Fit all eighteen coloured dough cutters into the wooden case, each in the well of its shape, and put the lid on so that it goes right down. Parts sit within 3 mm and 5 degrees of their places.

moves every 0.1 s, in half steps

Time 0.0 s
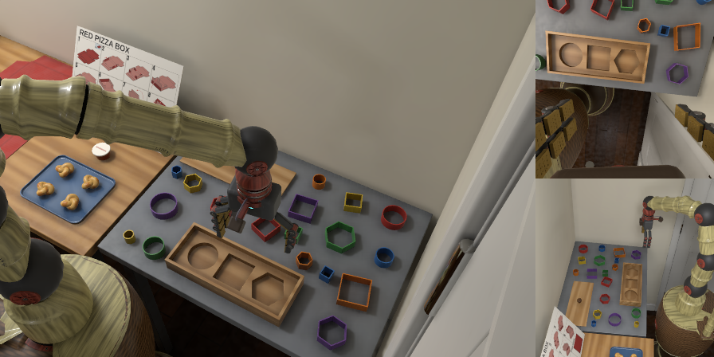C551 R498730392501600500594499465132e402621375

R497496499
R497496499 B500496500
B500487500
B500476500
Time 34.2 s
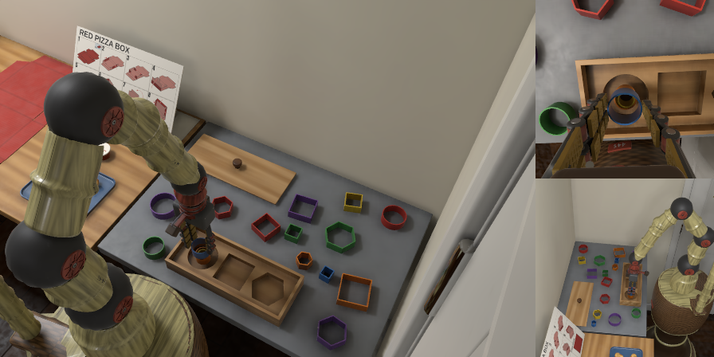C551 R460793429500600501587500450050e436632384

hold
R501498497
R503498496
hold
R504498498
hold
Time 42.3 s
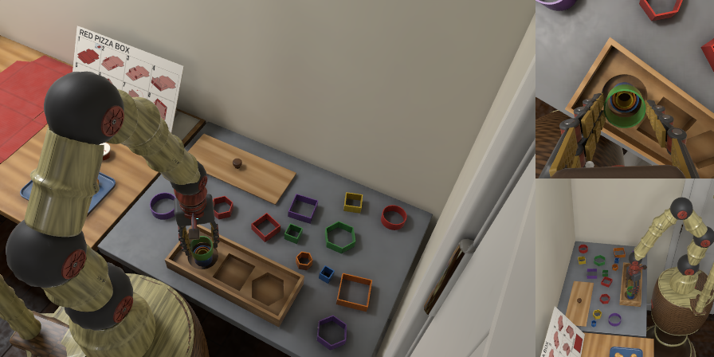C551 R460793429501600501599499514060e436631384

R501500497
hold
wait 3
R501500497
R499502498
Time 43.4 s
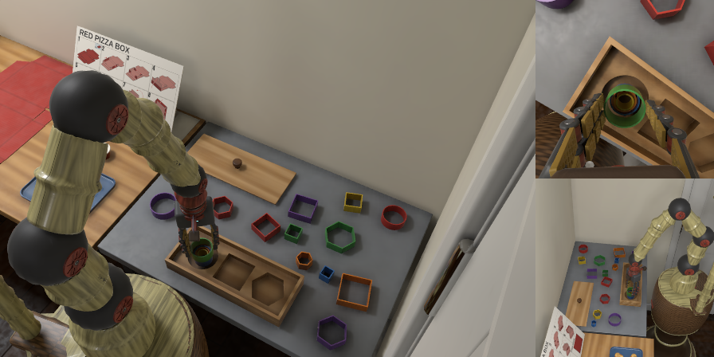C551 R460795429501600501599499514060e438633387

R501508497
R499510498
R499510498
R501508497
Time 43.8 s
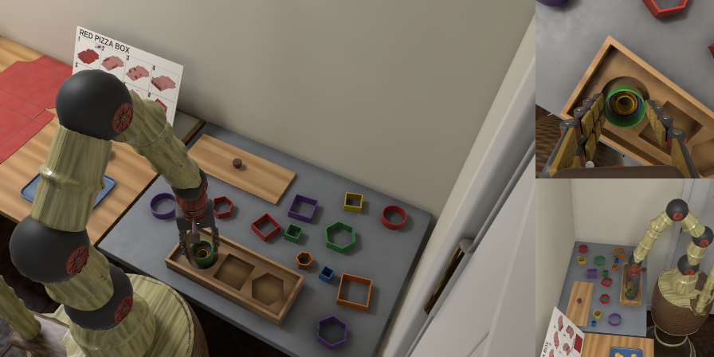C551 R460798429501600501599499514060e439634389

R501508497
R501508497
R501508497
R501508497
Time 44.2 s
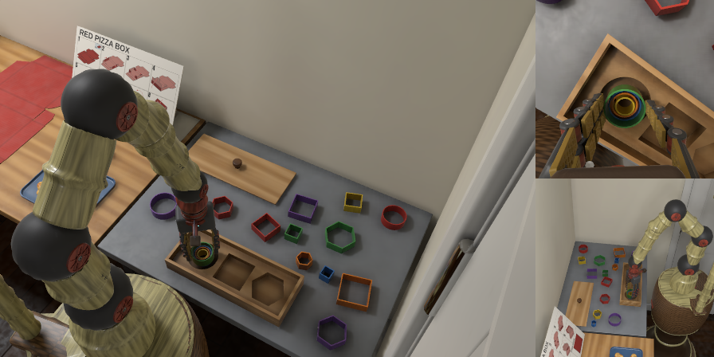C551 R460800429501600501599499514060e440635391

R499510498
R499508498
R502504499
R501502497
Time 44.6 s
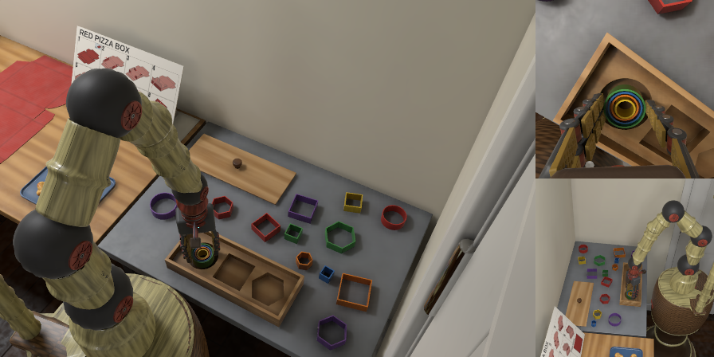C551 R460802429501600501599499514060e441637393

hold
hold
hold
R501496497500500500510
R502496499500500500508
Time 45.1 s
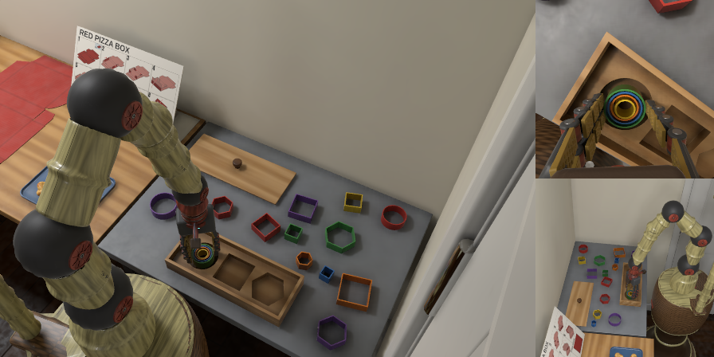C551 R460803429501600501599499514060e441637393

hold
R499498498
hold
hold
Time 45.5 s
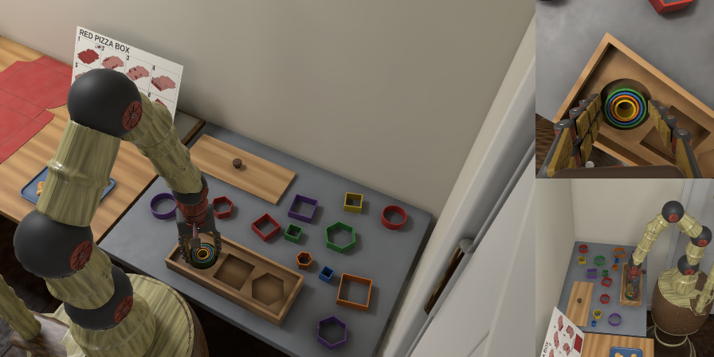C551 R460803429501600501599499514068e441637393

R501484497
R504458498
R525444504501502502500
R560448513501506502500
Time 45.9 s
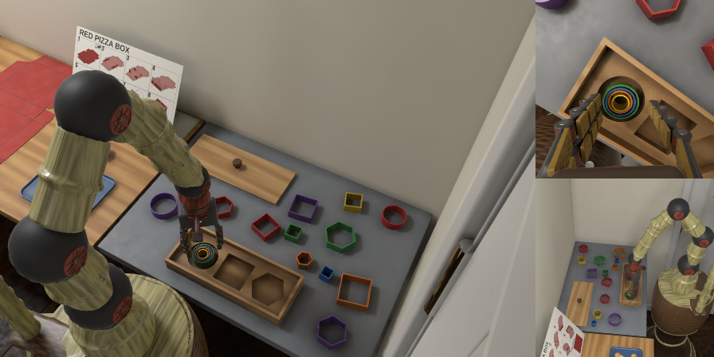C551 R464794430500600501599500513068e439633387

R591464520500508500514
R608482525497508499500
R610494526497508499500
R609498524500510500500
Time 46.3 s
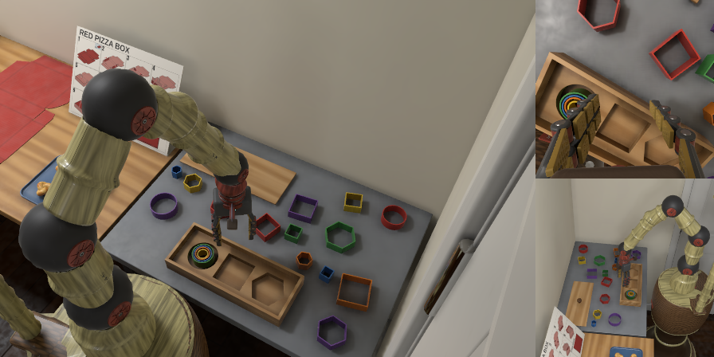C551 R486791435499600500600501507076e448634389

R608496522501510497500
R608496522501508497500
R609498524499508498500
R609500524499510498500
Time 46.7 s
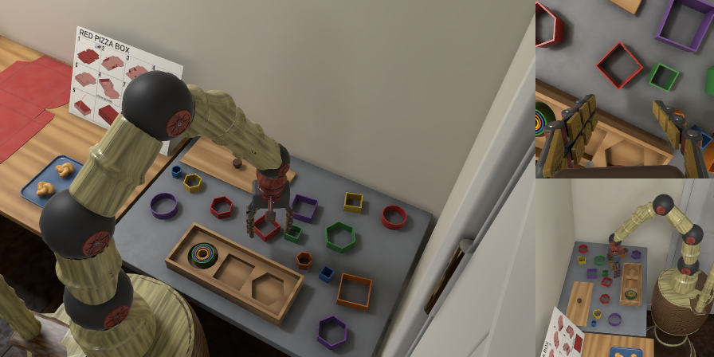C551 R512791441499600500600501499082e464641396

R610498526501510497500
R608498525501508497500
R607498523501508497500
R607498523499508498500
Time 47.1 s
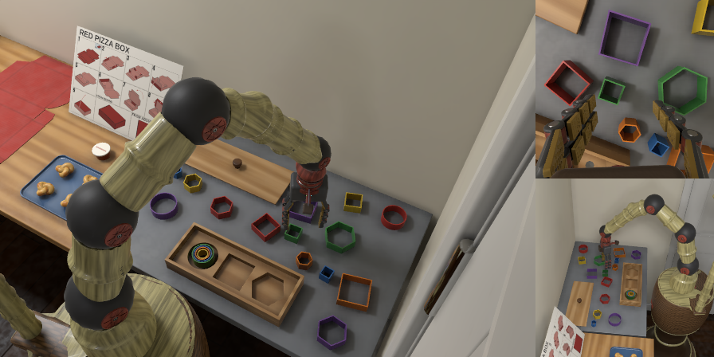C551 R533791446499600501600501494082e473646399

R608498525500510496500
R608498525500510496500
R605498524501508497500
R605496524501508497500
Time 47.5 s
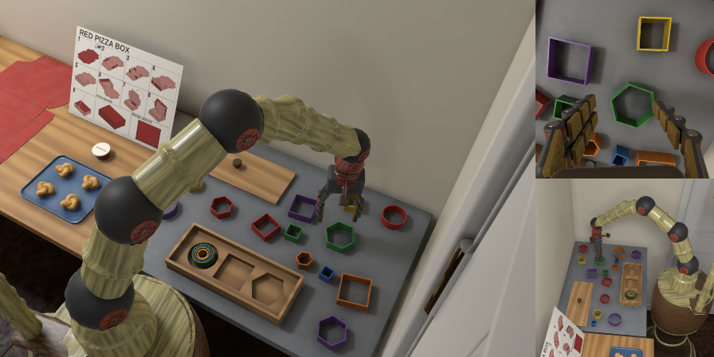C551 R556791451499600500599501488082e487656403

R605498524501508497500
R605498524501508497500
R605498524501510497500
R606496526501510497500
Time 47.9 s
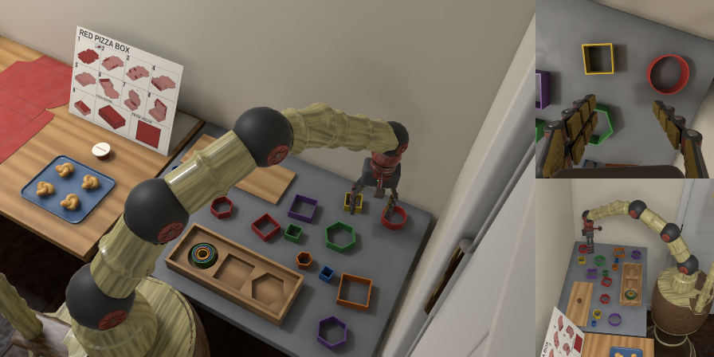C551 R580791457499600500598501481082e500670407

R602500524501508497500
R595508523
R570518516501502497500
R537528509
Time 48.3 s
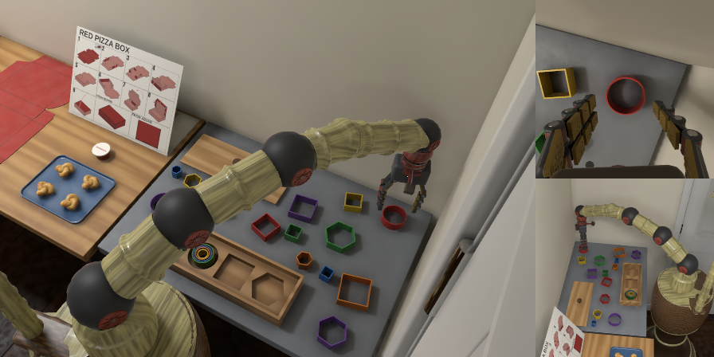C551 R598794461499600499598501478082e511689410

R511524503
hold
hold
hold
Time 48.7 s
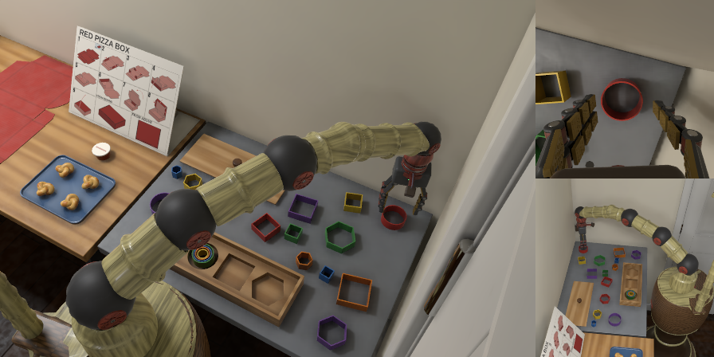C551 R599797461500600500598500478082e513692411

hold
hold
hold
R495496498
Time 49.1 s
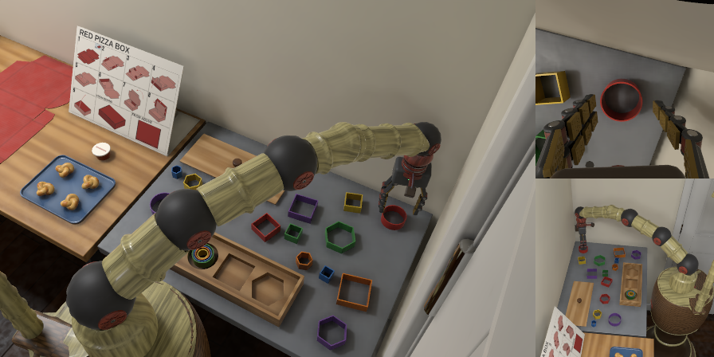C551 R599797462500600500598500478082e513692411

hold
hold
hold
R493512499
R488528500
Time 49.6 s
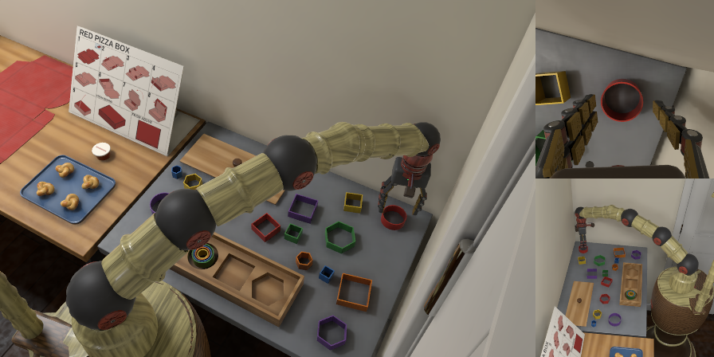C551 R598799462500600500598500478082e513693411

R488536500
R495526498500500500482
R496514497
R496504497
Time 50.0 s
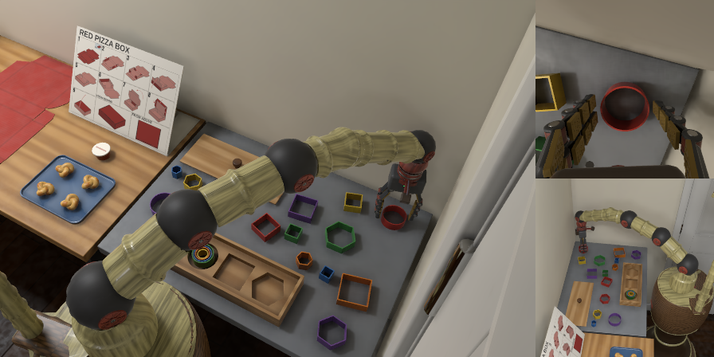C551 R598805462500600500598500478082e513696412

hold
hold
hold
hold
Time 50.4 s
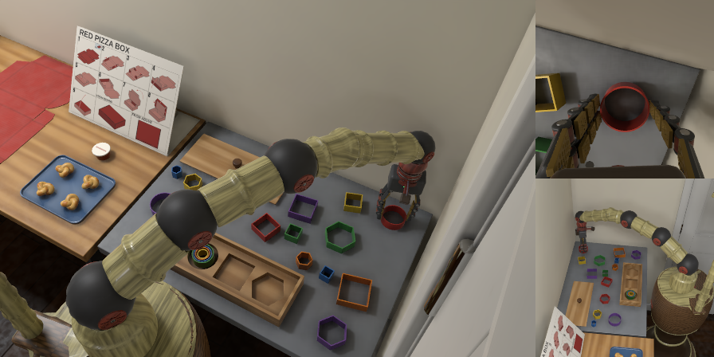C551 R597805462500600500598500478071e513696412

hold
hold
R497470499
R494442497
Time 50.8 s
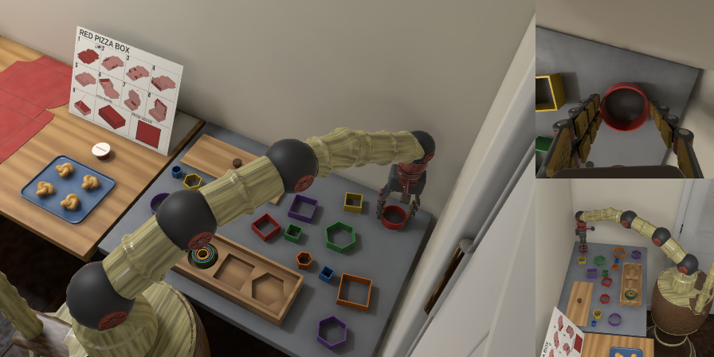C551 R597804462500600500598500478070e513695412

R476418493
R449418487
R421436482
R400464475
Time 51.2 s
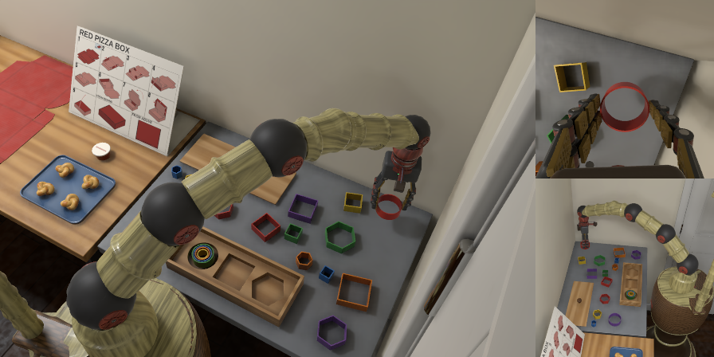C551 R588788460501600500598499478070e505677408

R389486472499502503500
R390494474
R391498471
R389496472
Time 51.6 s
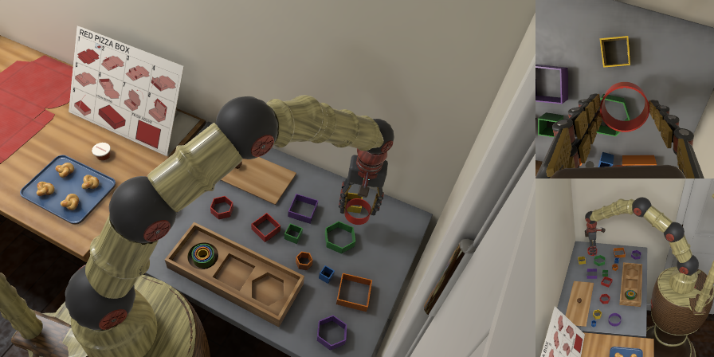C551 R565787454501600500597500477070e491660404

R389494472
R389496472
R390496474
R390496474
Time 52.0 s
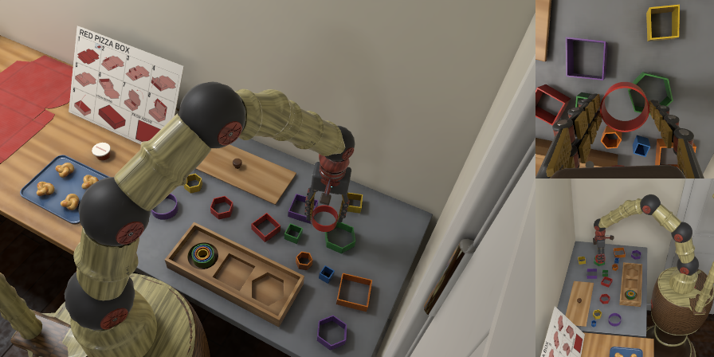C551 R542787448501600500597500477070e478649400

R390496474501502502500
R389498472
R389496472
R391496471
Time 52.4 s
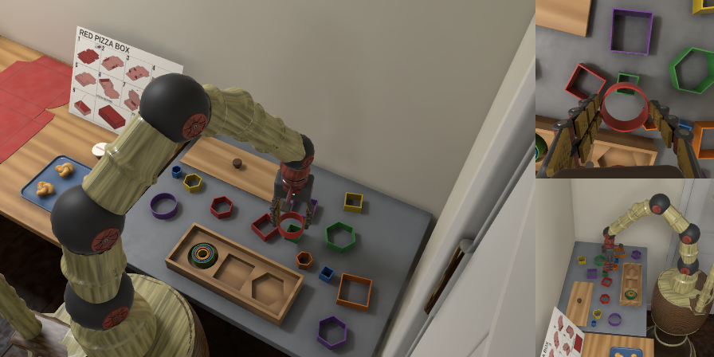C551 R518787443501600501597500476070e464641395

R391496473
R391496473
R390496474498502501500
R390496474
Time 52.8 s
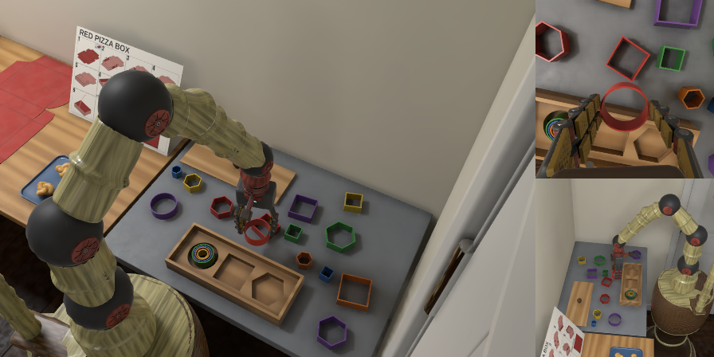C551 R492787437501600500597499475070e448634388

R391496473
R393498472
R396500473
R401506474
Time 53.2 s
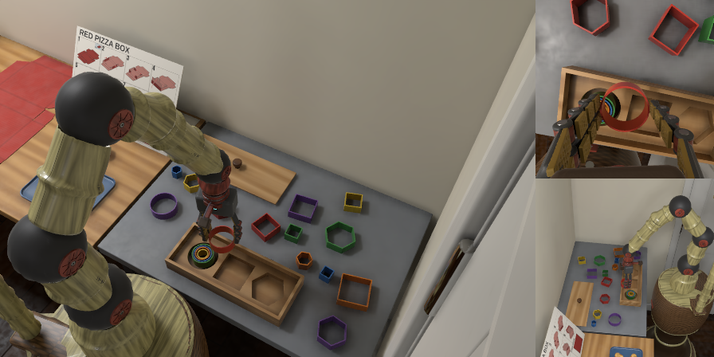C551 R472787432501600500597499475070e439631383

R426514482
R454522487
R479520495
R495514498
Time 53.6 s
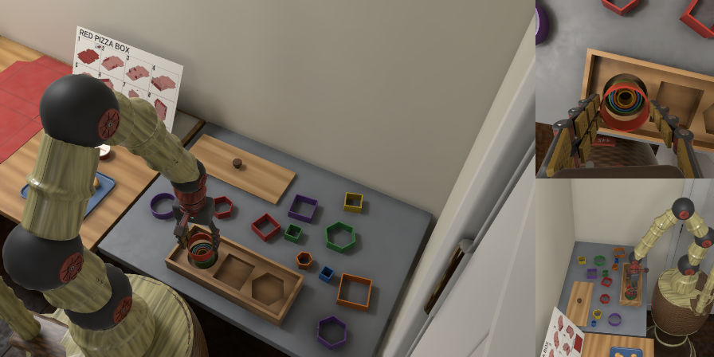C551 R460792429500600500597500475070e436632383

R502506499
R501502497
hold
hold
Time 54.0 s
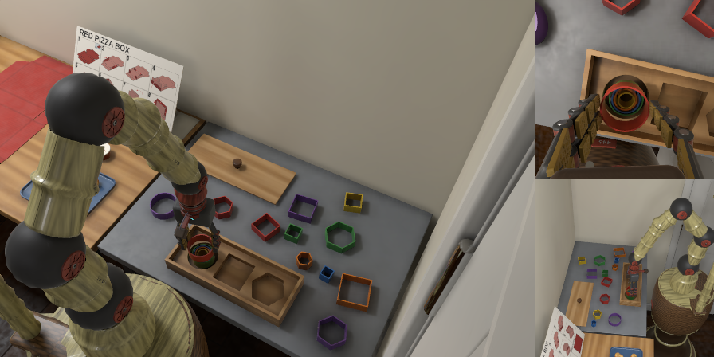C551 R460793429500600500597500475070e436632385

R501498497
hold
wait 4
R503498496
hold
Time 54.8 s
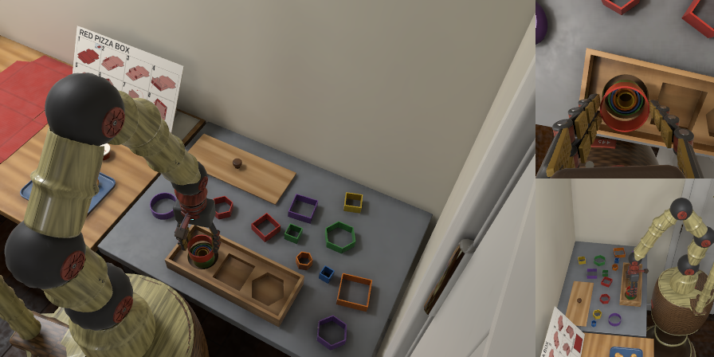C551 R460793429500600500597500475070e437632385

hold
hold
R502498499
R502502499
R502506499
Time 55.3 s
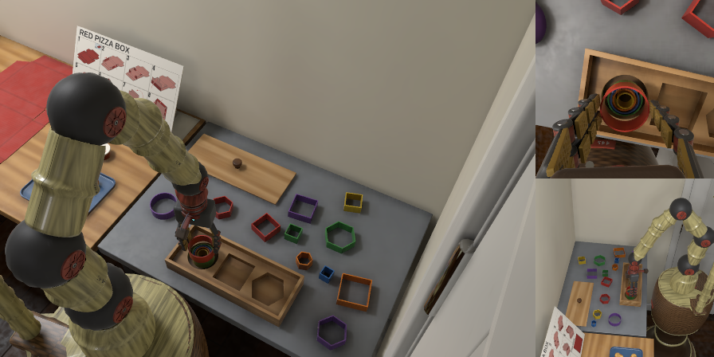C551 R461794429500600500597500475070e437633385

R502508499
R500508500
R499508498
R501508497
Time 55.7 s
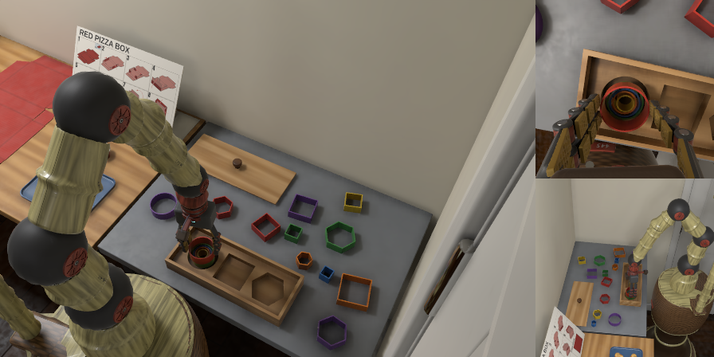C551 R461796430500600500597500475070e438634387

R501510497
R501510497
R501508497
R499508498
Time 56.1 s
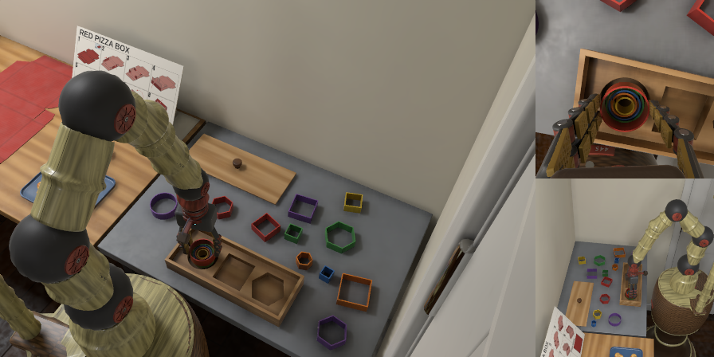C551 R461799430500600500597500475070e439635389

R498508496
R501508497
R501508497
R501510497
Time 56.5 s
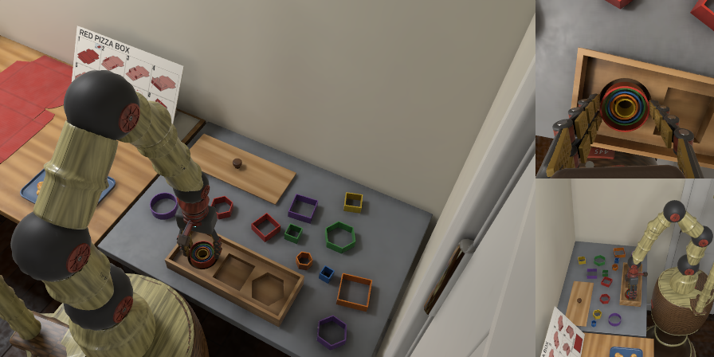C551 R461802429500600500597500475070e441637392

R499508498
R499506498
R502502499
hold
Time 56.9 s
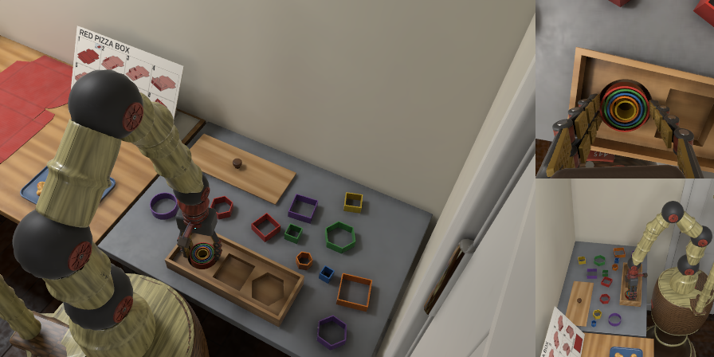C551 R461803430500600500597500475070e441638393

hold
hold
R499498498500500500510
R499498498500500500507
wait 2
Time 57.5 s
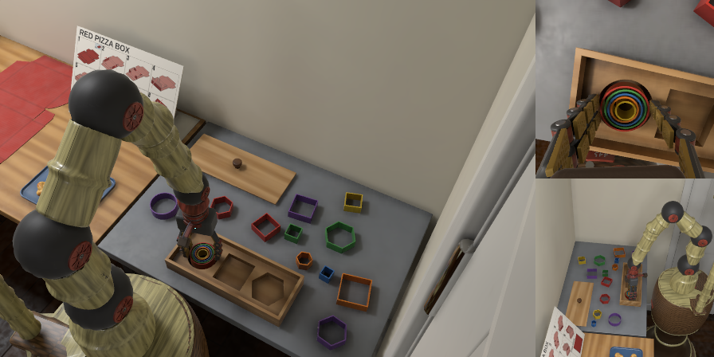C551 R461803430500600500597500475079e441638393

hold
hold
R501488497
R501466497
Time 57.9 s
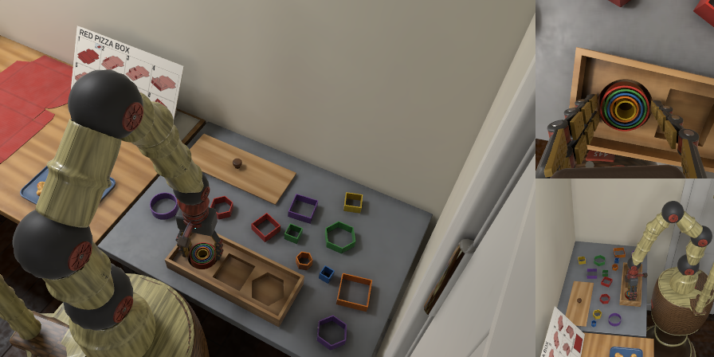C551 R461802430500600500597500475077e441637392

R493448508501502502500
R474444535500504500500
R456456561500504500515
R445474578500504500500
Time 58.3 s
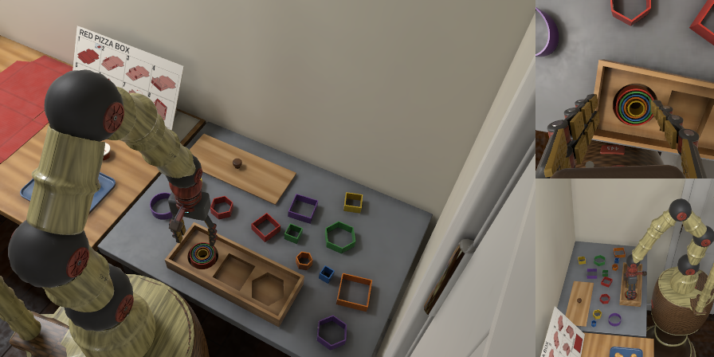C551 R455792437500600501596500473077e435633388

R439490584498506501500
R439498584498506501500
R439498584501506502500
R439498584502506504500
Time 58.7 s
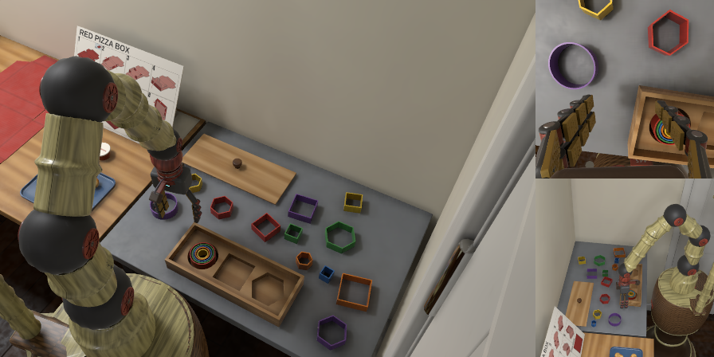C551 R442791455501600499595499469092e430635398

R442502580501506502500
R447512573501506502500
R457520558
R475528534
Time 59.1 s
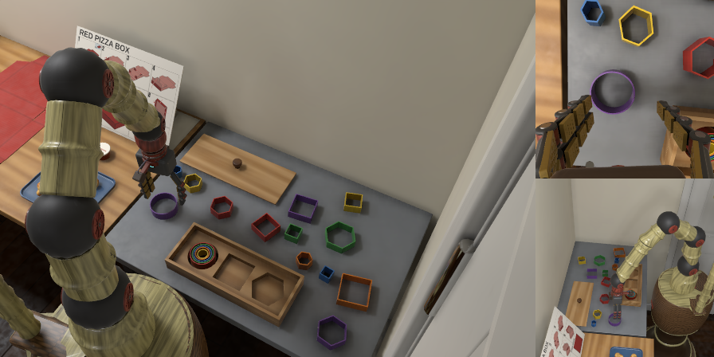C551 R431793471501600499594499465092e426640409

R491526512
R500514500
R501502497503500501500
hold
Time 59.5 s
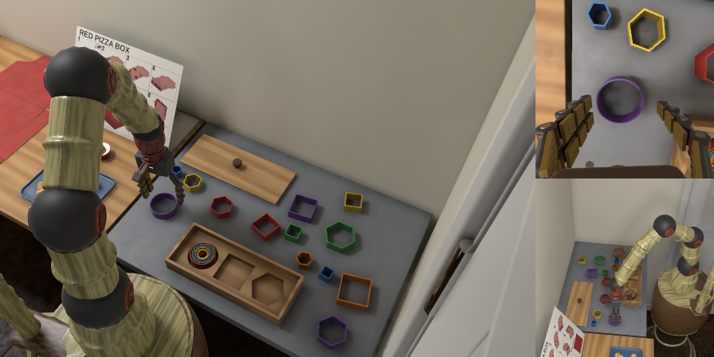C551 R429797473500600500594500465092e426642413

R501498497
R499504498
R491522500
R488534502
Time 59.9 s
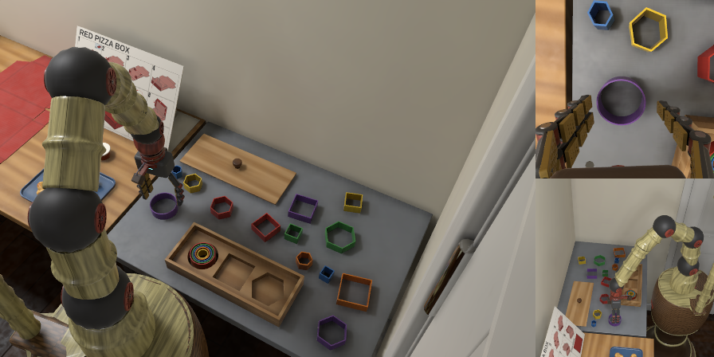C551 R429799473500600500594500465092e425643414

R493534499
R497522499502500499482
R501510497
R503502496501500502500
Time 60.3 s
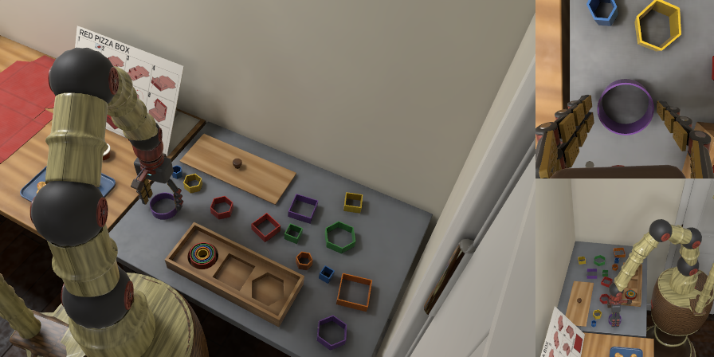C551 R427805474501600500594499465092e425647418

hold
R501498497
hold
hold
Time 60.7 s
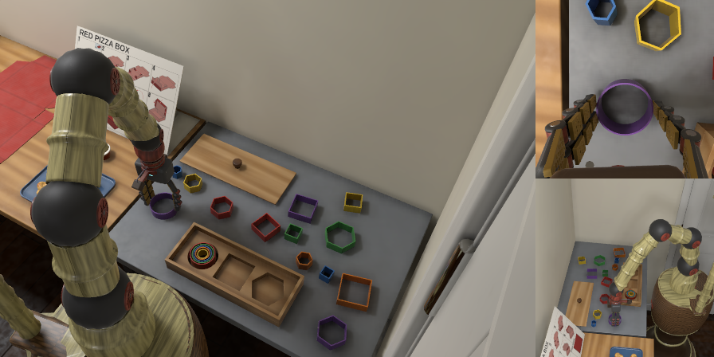C551 R427806474500600500594500465080e425647418

hold
hold
R501472497
R503446494
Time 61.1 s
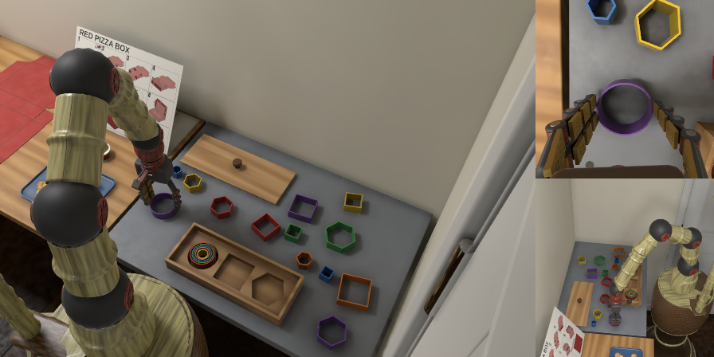C551 R427804473500600500594500465080e425646417

R513422482
R527418462
R545436441500502500500
R559464421
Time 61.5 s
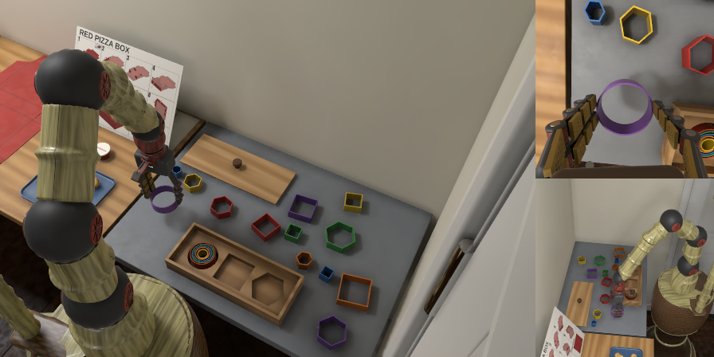C551 R433789466499600501594501465080e427636402

R566486413
R568496412499502498500
R567498410
R566498409499502498500
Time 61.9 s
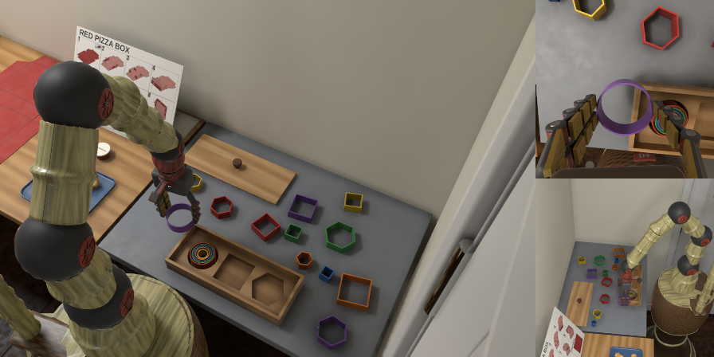C551 R447787448499600502593501464080e431632390

R564502412
R559506417
R546516438498502496500
R531524460
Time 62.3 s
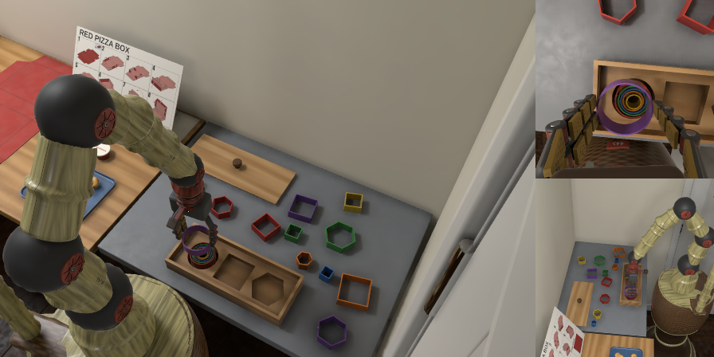C551 R459789432499600502593501463080e435631382

R514522481
R505514493
R500506496
R500502496
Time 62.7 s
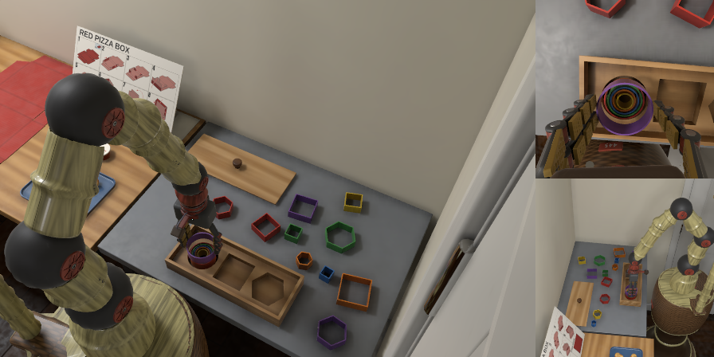C551 R461793430501600501593500462080e436632384

hold
hold
hold
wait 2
R499500498
